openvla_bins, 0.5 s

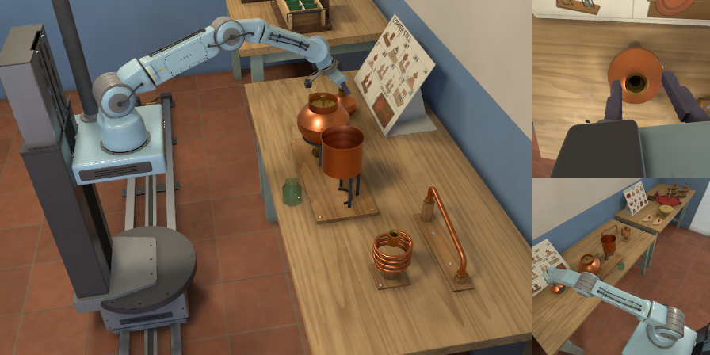R 269 -339 2147, 50 53 68, 41 55 -73, 51. Base. Camera 1176, -6 -78 -62

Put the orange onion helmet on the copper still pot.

130 140 133 128 128 128 180 128 128 128
